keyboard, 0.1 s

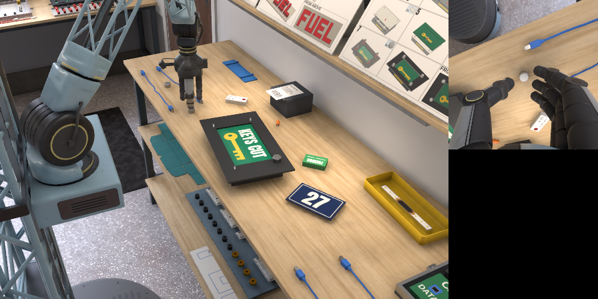R -135 811 1483, -1 100 0, -3 0 100, 36, tips 0 -30 176, 30 28 178, 0 28 178, -30 28 178. Camera 869, -1 57 82, 100 2 0

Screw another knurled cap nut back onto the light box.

> a1 f10 x1
